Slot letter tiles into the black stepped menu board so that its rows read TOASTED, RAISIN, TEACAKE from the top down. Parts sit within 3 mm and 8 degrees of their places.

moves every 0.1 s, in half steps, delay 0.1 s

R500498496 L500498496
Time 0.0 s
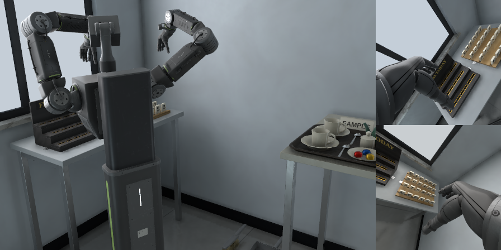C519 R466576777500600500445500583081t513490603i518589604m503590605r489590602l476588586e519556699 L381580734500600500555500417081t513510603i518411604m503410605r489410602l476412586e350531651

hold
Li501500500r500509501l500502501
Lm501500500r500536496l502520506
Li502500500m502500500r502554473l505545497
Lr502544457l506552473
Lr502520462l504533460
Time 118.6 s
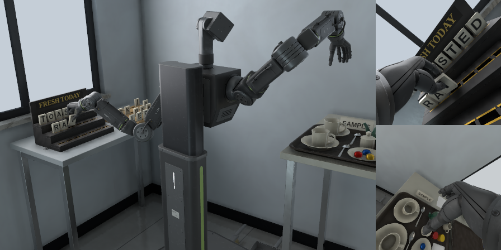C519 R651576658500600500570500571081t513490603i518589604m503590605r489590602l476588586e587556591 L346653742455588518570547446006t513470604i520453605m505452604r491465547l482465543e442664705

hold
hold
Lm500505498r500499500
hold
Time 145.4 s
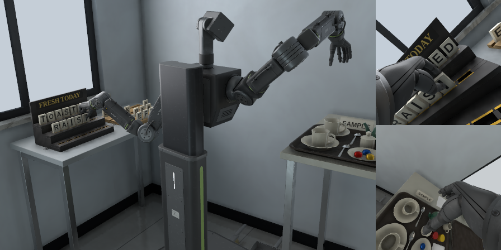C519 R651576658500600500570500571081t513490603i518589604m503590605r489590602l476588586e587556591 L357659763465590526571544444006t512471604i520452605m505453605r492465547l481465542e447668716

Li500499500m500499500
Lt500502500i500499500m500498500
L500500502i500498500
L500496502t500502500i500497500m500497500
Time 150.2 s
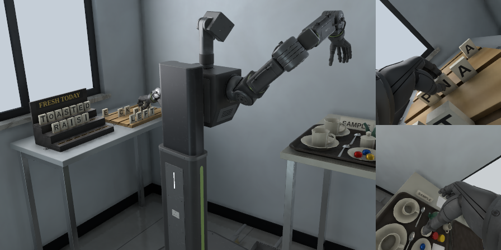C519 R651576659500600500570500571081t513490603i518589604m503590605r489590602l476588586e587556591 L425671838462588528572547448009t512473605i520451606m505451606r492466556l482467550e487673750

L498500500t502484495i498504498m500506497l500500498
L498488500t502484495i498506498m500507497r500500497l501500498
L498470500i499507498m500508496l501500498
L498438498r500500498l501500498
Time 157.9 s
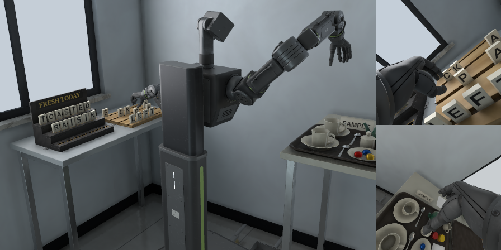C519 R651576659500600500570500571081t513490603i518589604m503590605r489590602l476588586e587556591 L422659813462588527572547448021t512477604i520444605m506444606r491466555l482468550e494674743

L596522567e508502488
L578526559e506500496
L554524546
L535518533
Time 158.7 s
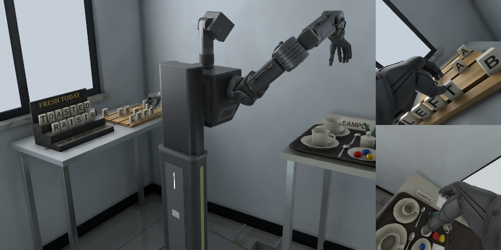C519 R651576659500600500570500571081t513490603i518589604m503590605r489590602l476588586e587556591 L441664827462588528571547448021t512477604i520444605m506444606r491466555l482468550e500674742

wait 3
L496500498
hold
hold
L496500498
hold
hold
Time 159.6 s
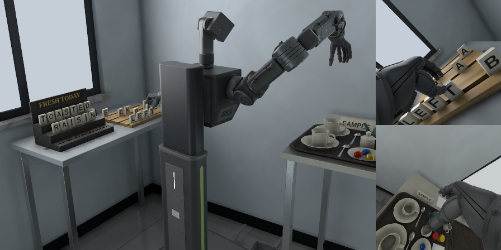C519 R651576659500600500570500571081t513490603i518589604m503590605r489590602l476588586e587556591 L441664827462588528571547448021t512477604i520444605m506444606r491466555l482468550e499674742

L498500498
hold
L498508498e492504494
L498518500e475508485
L498530500t501496501i499506500m500506500e469510477
L498536500e477510475
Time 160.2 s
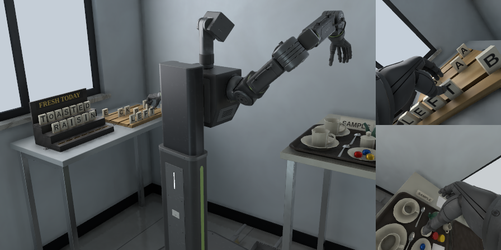C519 R651576659500600500570500571081t513490603i518589604m503590605r489590602l476588586e587556591 L441666827462588528571547448020t512477604i520444605m506444606r491466555l482468550e498674741

L496534498t500496500i500506500m500506500
L498526498t500494500i500506500m500506500
Lt500494500i500506500m500506500
Lt500499499i500502499m500502499
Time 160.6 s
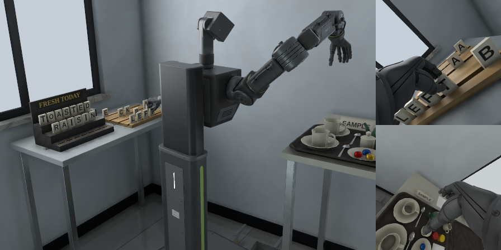C519 R651576659500600500570500571081t513490603i518589604m503590605r489590602l476588586e587556591 L440671827462588528571547448009t512473605i520451606m506451606r491466555l482468550e495676738

Lt501493497i499504498m499504497r500500499
Lt502486495i498507497m499506496r500500497l501499498
L496496502t502483494i498508497m499508496
L498484500
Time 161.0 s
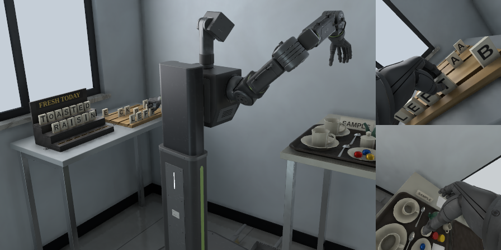C519 R651576658500600500570500571081t513490603i518589604m503590605r489590602l476588586e587556591 L441671827462588528571547448007t512471604i520452605m505452605r491466554l482467549e495676738

L498458500r500500498l500500498
L498426500i499508497r500500498
L490408490r500500498l500500498
L475402477e502484550
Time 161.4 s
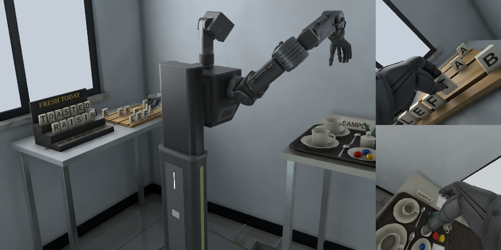C519 R651576659500600500570500571081t513490603i518589604m503590605r489590602l476588586e587556591 L440664827462588528571547448006t512471604i520453605m505453605r492466551l482467546e495675740

L454418453r500500498l501499498e517482541
L432446428e515490520
L415474409
L405492397r500499498l500499499
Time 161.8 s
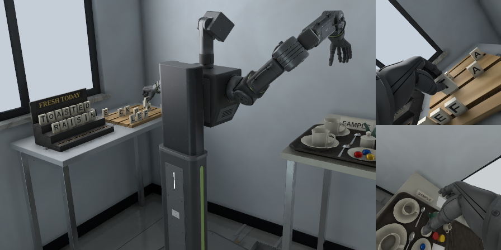C519 R651576659500600500570500571081t513490603i518589604m503590605r489590602l476588586e587556591 L433652819462588528571547448006t512471604i520453605m505453605r492466549l482466544e497673747

L398500393
L396502393
L398502393
L398502393498498502500
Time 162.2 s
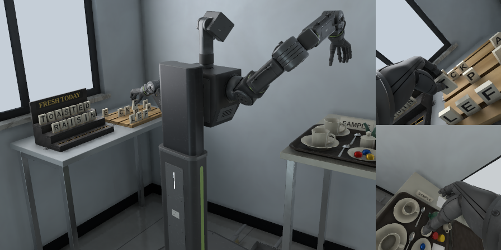C519 R651576659500600500570500571081t513490603i518589604m503590605r489590602l476588586e587556591 L418652803462588528571547448006t512471604i520453605m505453605r492465548l482465543e489675741

L398502391
L400502391496498502500
L402504389496498502500
L404506387494498504500
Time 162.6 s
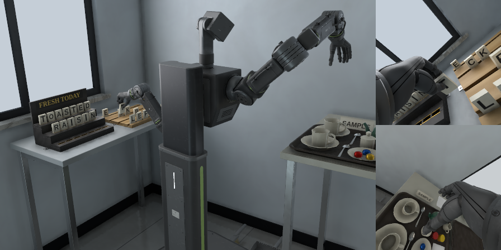C519 R651576658500600500570500571081t513490603i518589604m503590605r489590602l476588586e587556591 L402652786462588527571547448006t512471604i520453605m505453605r492465548l482465543e478677732

L408508387494498504500
L410510385494496504500
L412512385494496504500
L414514383494496506500
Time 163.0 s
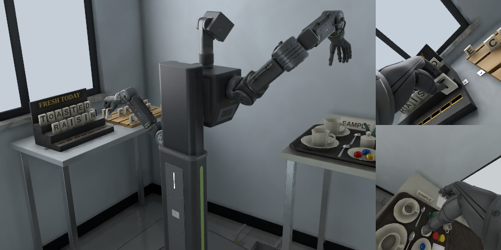C519 R651576658500600500570500571081t513490603i518589604m503590605r489590602l476588586e587556591 L387654768460588524571546447006t512471604i520453605m505453605r492465548l482465543e469677720

L414512383494498506500
L414514381494498504500
L414512383494498504500
L414514383e464472435
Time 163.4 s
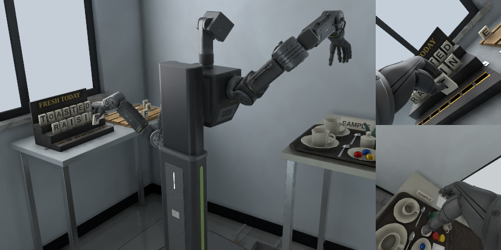C519 R651576658500600500570500571081t513490603i518589604m503590605r489590602l476588586e587556591 L373656749458588521570547446006t512471604i520453605m505453605r492465548l482465543e462674707

L414512383496496504500e464472445
L414512383e463472459
L414514383e459468461
L414518385498498502500e457464459
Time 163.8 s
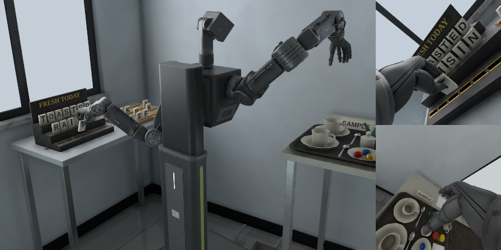C519 R651576658500600500570500571081t513490603i518589604m503590605r489590602l476588586e587556591 L359658730456588519570547446006t512471604i520453605m505453605r492465548l482465543e456669697

L420522395e457462461
L429522406e461464467
L444520428e467470477
L460516449e475478485
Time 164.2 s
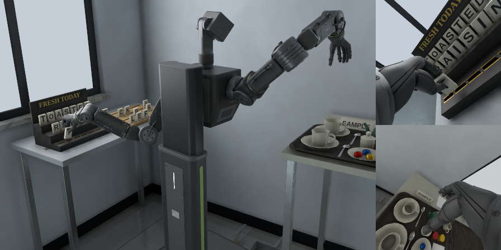C519 R651576658500600500570500571081t513490603i518589604m503590605r489590602l476588586e587556591 L348661715456588519570547446006t512471604i520453605m505453605r492465548l482465543e449663691

L475510469
hold
hold
hold
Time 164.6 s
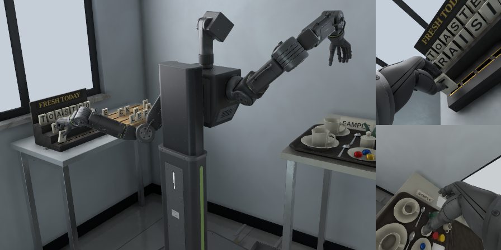C519 R651576658500600500570500571081t513490603i518589604m503590605r489590602l476588586e587556591 L342663708455588518570547446006t512471604i520453605m505453605r492465548l482465543e446660689

hold
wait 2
Lt502484494i498508497m500506497r500499499l500500499
L504500504
L504500506
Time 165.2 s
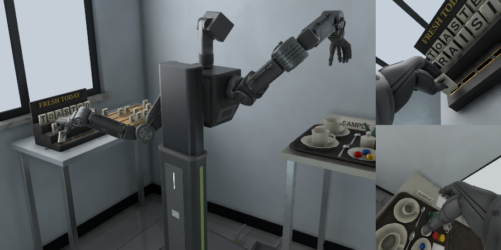C519 R651576658500600500570500571081t513490603i518589604m503590605r489590602l476588586e587556591 L342663708455588518570547446006t512471604i520453605m505453605r492464547l482465543e446660689

hold
hold
hold
L490502508
L480502513502498500500
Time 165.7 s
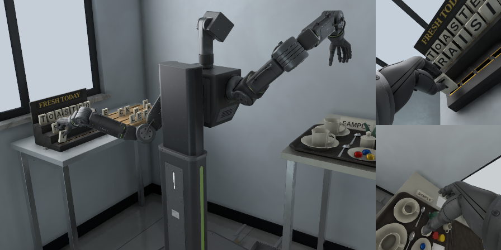C519 R651576658500600500570500571081t513490603i518589604m503590605r489590602l476588586e587556591 L343663708455588518570547446006t512471604i520453605m506453605r492464547l482465543e446660689

L484504513
L494506510
L504510506
L508510504
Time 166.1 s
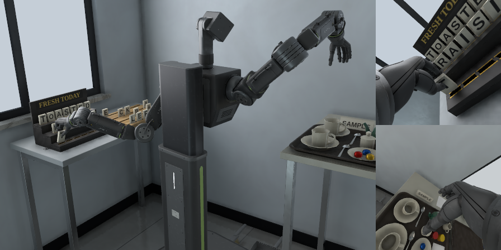C519 R651576658500600500570500571081t513490603i518589604m503590605r489590602l476588586e587556591 L340664710455587518571547447006t512471604i520453605m506453605r492464547l482465542e445660690

L510510502
L508512502500500498500
L500514502504502494500
L490516500508502488500
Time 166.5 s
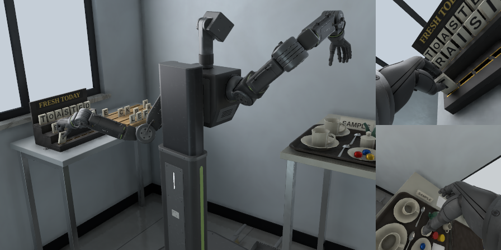C519 R651576658500600500570500571081t513490603i518589604m503590605r489590602l476588586e587556591 L342666710455588518571547447006t512471604i520453605m506453605r492464547l482465542e446661691

L484516501512504486500
L480514501511504484500
L486512502510504488500
hold
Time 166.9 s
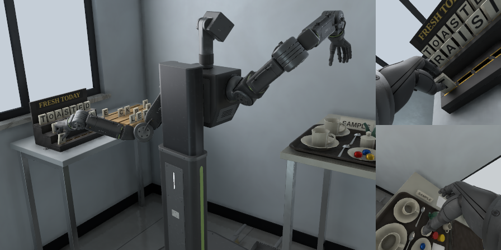C519 R651576658500600500570500571081t513490603i518589604m503590605r489590602l476588586e587556591 L340668710462589524573545448006t512471604i520453605m506452605r492464547l482465542e443659690

hold
L498502502
hold
hold
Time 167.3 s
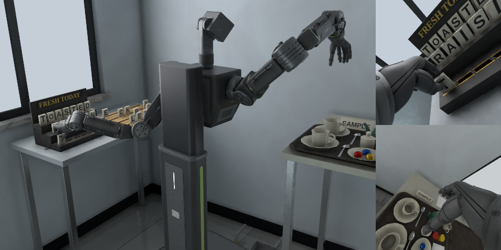C519 R651576658500600500570500571081t513490603i518589604m503590605r489590602l476588586e587556591 L339669710465590526574544449006t512471604i520453605m506452605r492464547l482465542e441657690

Lt502488496i498507497m499505498
L500500502t501496499i499502499m500502499
Lt500501500i500499500m500499500
Lt500501500
Lt500502500i500498500m500498500
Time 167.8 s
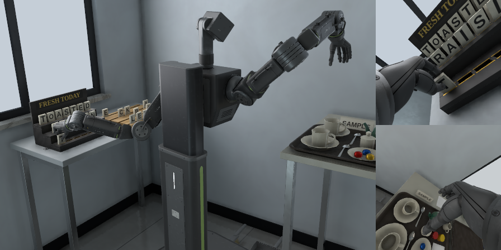C519 R651576658500600500570500571081t513490603i518589604m503590605r489590602l476588586e587556591 L339669710465590526574544449009t512472604i520451606m506451606r492464547l482465542e441657690

L500496504t500502500i500498500m500498500
L504488508t500506500i500493500m500494500r500501501l500500501
L511476518m500494500r500502503l500501501
L525462537t501503500r500501505l500501503e512512508
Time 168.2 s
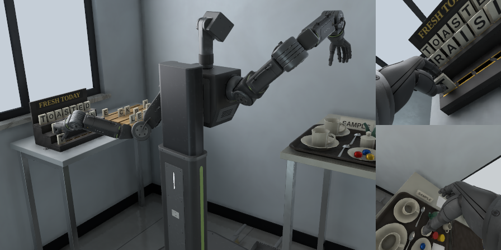C519 R651576658500600500570500571081t513490603i518589604m503590605r489590602l476588586e587556591 L339668710465590526574544449017t512476604i520447605m506447606r492465547l482465543e441657690

L542454559l501502504e521522515
L561460584r500500502l501501505e533534525
L575472604r500500502e545544533
L584486615l500500503e551548540
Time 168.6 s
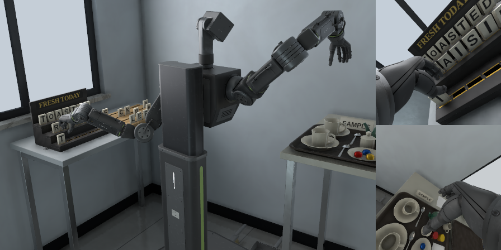C519 R651576658500600500570500571081t513490603i518589604m503590605r489590602l476588586e587556591 L345662718465590526574544449022t513478604i520444606m506444606r492465552l482467547e444660692

L588494621r500500502e554548548
L590496621r500500502e554546552
L590498623502500502500e554542558
L590498623502502502500e554538562
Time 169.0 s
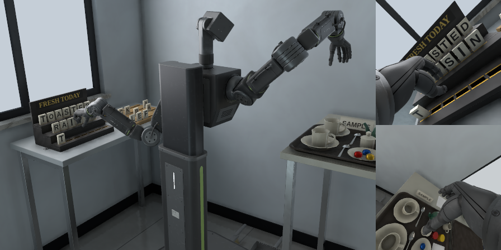C519 R651576658500600500570500571081t513490603i518589604m503590605r489590602l476588586e587556591 L360660738464590525574544449022t513478604i520444606m506444606r492466554l482467550e452668699

L590498623r500501501e554534566
L590498621502502502500e554530568
L590498621e554526572
L588498621502502502500e555522574
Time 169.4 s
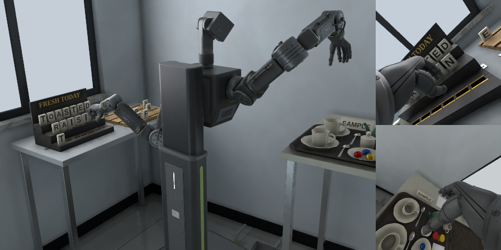C519 R651576658500600500570500571081t513490603i518589604m503590605r489590602l476588586e587556591 L374660757463589526573545449022t513478604i520444606m506444606r492466556l482467550e461674709

L580496623e551516580
L560498630502502502500
L535498635
L495498636
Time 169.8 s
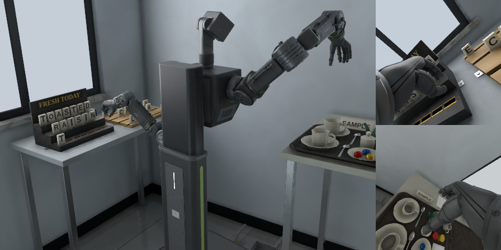C519 R651576658500600500570500571081t513490603i518589604m503590605r489590602l476588586e587556591 L386660777462589527572546449022t513478604i520444606m506444606r492467556l482467550e469677722

L460498631500502502500
L434498626
L420500623
L420502623
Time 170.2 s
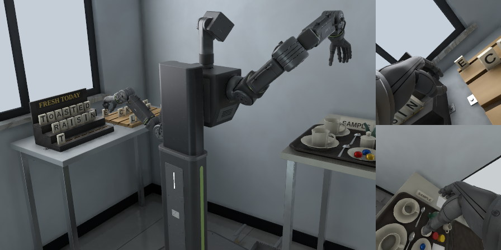C519 R651576659500600500570500571081t513490603i518589604m503590605r489590602l476588586e587556591 L381660798462588527572547448022t513478604i520444606m506444606r492467556l482467550e465674737

L426506623
L450514614
L473520601
L495522576
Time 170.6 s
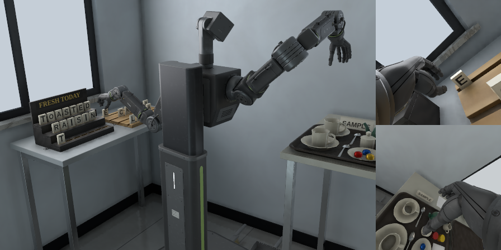C519 R651576659500600500570500571081t513490603i518589604m503590605r489590602l476588586e587556591 L370661817462589527572546448022t513478604i520444606m506444606r492467556l482467550e455666750

L504518550
L507512526
L504506512
hold
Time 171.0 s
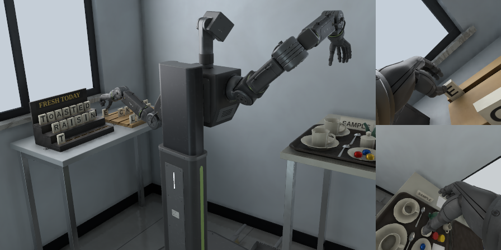C519 R651576659500600500570500571081t513490603i518589604m503590605r489590602l476588586e587556591 L370664826462588527571547448022t513478604i520444606m506444606r492467556l482467550e455664755

hold
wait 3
L498500496
L498500494
hold
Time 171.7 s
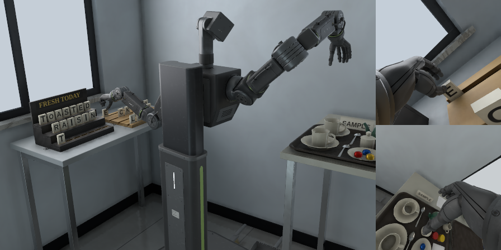C519 R651576659500600500570500571081t513490603i518589604m503590605r489590602l476588586e587556591 L371664826462588527571547448022t513478604i520444606m506444606r492467556l482467550e455664755

hold
L500498498
hold
hold
L500512500
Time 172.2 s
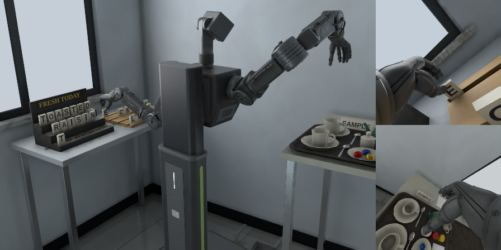C519 R651576659500600500570500571081t513490603i518589604m503590605r489590602l476588586e587556591 L370664825462588527571547448022t513478604i520444606m506444606r492467556l482467550e455664755

L500524500t500498501i500504500m500504500
L500534500t500496501i500506500m500506500
L500536500t500495500i500506500
L500528500t500494500i500506500m500506500
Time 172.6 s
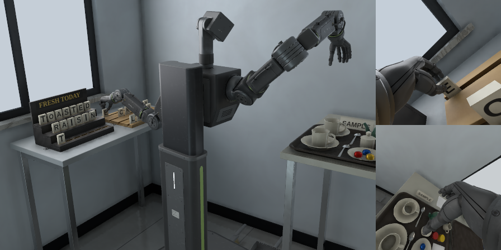C519 R651576659500600500570500571081t513490603i518589604m503590605r489590602l476588586e587556591 L370667825462588527571547448017t513476605i520447606m506447606r492467556l482467550e456664755

L500520498t500494500i500506500m500506500
Lt500498500i500507500m500506500
Lt500495498i499503498m499503498
Lt501489496i498506497m499504497r500499498l500500499
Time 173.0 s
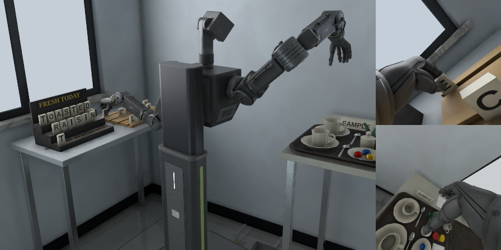C519 R651576659500600500570500571081t513490603i518589604m503590605r489590602l476588586e587556591 L370671825462588528571547448009t513473605i521451607m506452607r492467556l482467550e457665754

L498502500t502482493i498507496m499506496r500500497l500500498
L498488500t502482494i498508497m499507496l501500498
L500470500t502484494r500500498l501500498
L500436500r500500498l501500498
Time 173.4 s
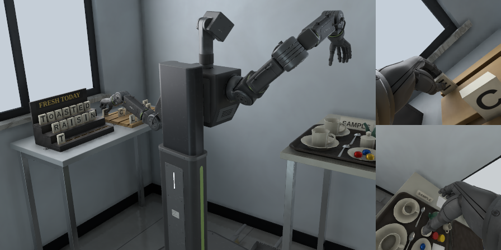C519 R651576659500600500570500571081t513490603i518589604m503590605r489590602l476588586e587556591 L371671825462588527572547448006t513471604i520452605m505452605r492466553l482467548e457665754

L502410494r500500498
L513402476r500500498l500500498
L526408451
L543436421r500500498l500500498
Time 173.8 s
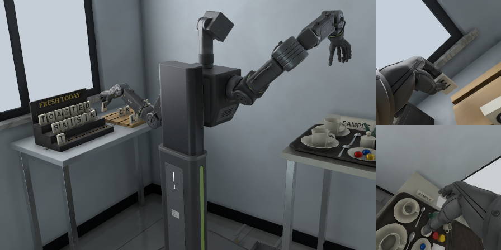C519 R651576659500600500570500571081t513490603i518589604m503590605r489590602l476588586e587556591 L371657824462588527571547448006t513471604i520452605m504453605r492466551l483467546e455663756

L559466394
L566488376
L572500368t501484494r500499499l500499499
L571504364
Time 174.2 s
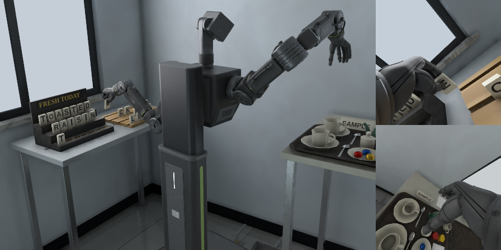C519 R651576659500600500570500571081t513490603i518589604m503590605r489590602l476588586e587556591 L380651808462588528571547448006t513471604i520452605m504453605r492467549l482467544e459668749

L565506362496498500500
L545510356496498502500r499499499l500499499
L521512355494498502500
L487514356492498504500
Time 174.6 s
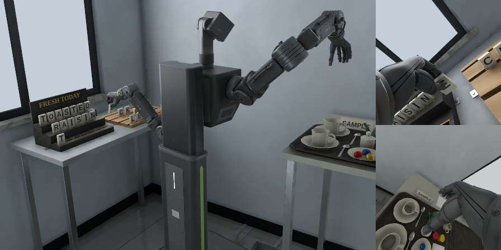C519 R651576659500600500570500571081t513490603i518589604m503590605r489590602l476588586e587556591 L389652786461588527571548448006t512471604i520453605m504453605r492465548l482466543e468675736

L457516361492498504500
L434516366492498504500
L420518371492498504500i498509496m500506497r500499499
L414516373492496504500
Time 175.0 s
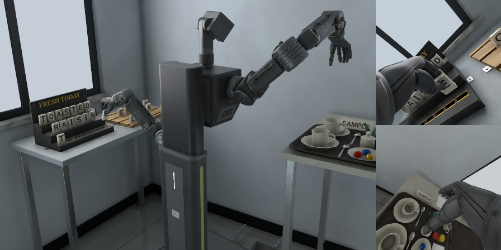C519 R651576658500600500570500571081t513490603i518589604m503590605r489590602l476588586e587556591 L383655764459588523570547447006t512471604i520453605m504453605r491465548l482465543e468676720

L412516375492496504500e461480423
L412516377494496504500e462478429
L412516377494498504500e462474431
L412518379496498504500e462470435
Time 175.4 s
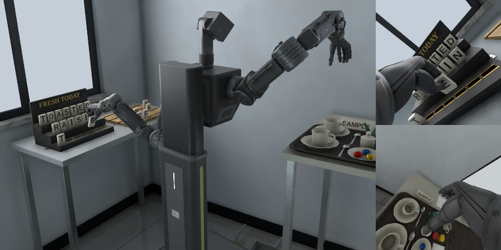C519 R651576658500600500570500571081t513490603i518589604m503590605r489590602l476588586e587556591 L369658744457588520570546446005t512471604i519453605m505452605r491464547l482465543e461673707

L414520381e462468439
L422522391e464468449
L433522406
L448518432
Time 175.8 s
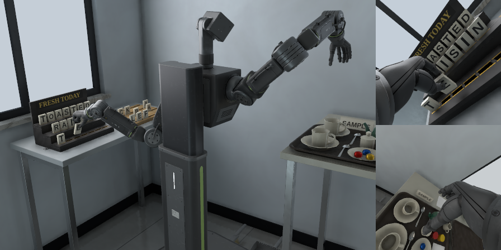C519 R651576658500600500570500571081t513490603i518589604m503590605r489590602l476588586e587556591 L355661726456588518570547446005t512471604i519453605m505452605r491464547l482465543e455669697

L464514455
L479508475
hold
hold
